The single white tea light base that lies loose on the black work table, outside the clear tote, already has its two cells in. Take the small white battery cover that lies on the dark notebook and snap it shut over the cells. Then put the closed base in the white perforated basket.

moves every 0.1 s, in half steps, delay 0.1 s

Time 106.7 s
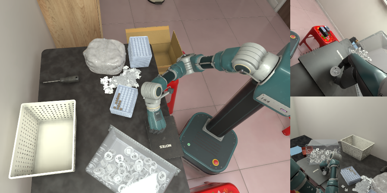C561 R535730332489599492548498412010t516528624i516564626m506544568r490542561l478541555e577704414

Rt500497500i500503500
Rt500491500i500509500m500500502r500500502l500500502
Rt500489500r500499503l500499503
Rt499489500i499507500m500500502r500498503l501498503
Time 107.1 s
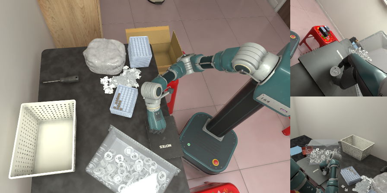C561 R535730332489599492548498412016t515525624i516568626m506544569r490542561l478541555e577704414

Rm500500504r500499503l501499503
Rt500501500l500500502
Rt500504500m500500503r500500502
R503496500
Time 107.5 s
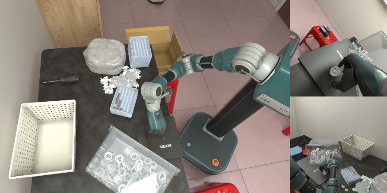C561 R535730333489599492548499412029t515515624i515575626m506543573r490540565l479539559e577704414

R504486502i500499500
R505478504
R505476504
R507474503e496500498
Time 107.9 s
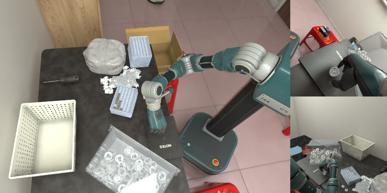C561 R535728333489599492548498412025t515519624i515574626m506543574r490540566l478539559e577703415

R507470503
R507464503
R507464503
R507472503
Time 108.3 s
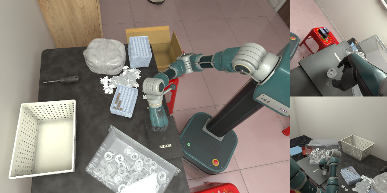C561 R536722334488599492548499412025t515519624i515574626m506543574r490540566l478539559e576703415

R506484501
hold
hold
hold
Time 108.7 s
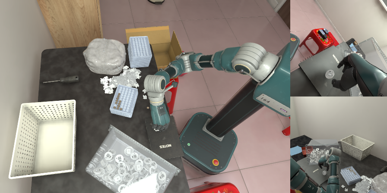C561 R537718334489599492548499412025t515519624i515574626m506543574r490540566l478539559e575702415

Rt500499500i500502500m500500501
Rt500493501i501510501m499501509
Rt500482501i502517501m498514535
Rt500474499i506526499m499536547
Rt500476498i507521498m499558540
Ri506514497m501545518
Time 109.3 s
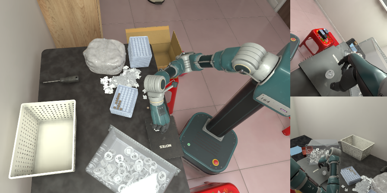C561 R537718334489599492548499412055t515503625i517592627m505554607r490540566l478539559e575702415

Rm502530503
Rm502512499
Rt500499500i501503499
Rt500505501i501501500m500499500
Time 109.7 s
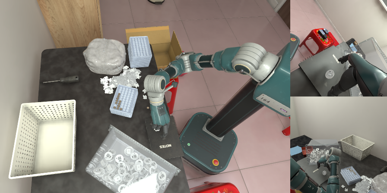C561 R537718334489599492548499412096t515489623i523602625m506604626r490540566l478539559e575702415

R500500500502504499500t500510501i501495500m500492500
R499498498503510498500t500513501i500489500m500488500
R500496497505518496500t500512501i500489500m500488500
R499496496508524497500i500490500m500488500
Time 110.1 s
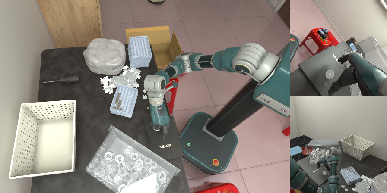C561 R537718334489599494545499411086t515496624i524596626m506598625r490540566l478539559e574702415

R499496496509528496500i500489500m500488500
R498496497511530495500t500501498i500489500m500488500
R499496496510532493500t500506499i500490500m500488500
R499496496510532493500t500509500i500489500m500488500
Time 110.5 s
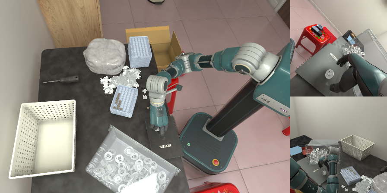C561 R536717333492600502528504404063t515504625i524583626m506583625r490540566l478539559e574702414

R498496497510530493500t500510500i500488500m500488500
R498496497511530495500t500511500i500494500m500495500
R498496497511530495500t500510500i500494500m500495500
R499496496511532495500t500511500
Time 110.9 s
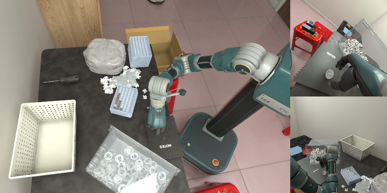C561 R536717333498599510506510401039t515515625i524570626m506570626r490540566l478539559e572702413

R498496497510532493500t500501499i500496499m500496499
R498498497510530493500t500501500i500499500m500499500
R496498495511530495500t500501500e491504481
R498498497511530495500t500507500i500498500m500498500r500500499l501500499
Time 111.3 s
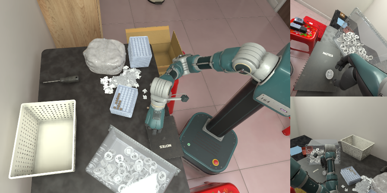C561 R535716332506598517485517403029t515522624i524566625m506566625r490540566l478539559e570702411

R498500497511532495500t500502500i500500499m499500500r499500500l501500500
R498502497511532495500t500503500m500501500e484492495
R498502497510530493500i500501500m500501500r500500501e476478505
R496502498510530493500t500501500
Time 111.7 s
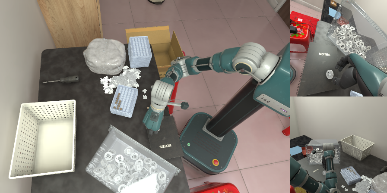C561 R534717332515596522465526410025t515526625i524566625m506566625r490540566l479539559e568702407

R497502500510530493500e480480502
R498504497511530495500e475476506
R499504498511530495500e470468510
R499506498511532495500e471466508
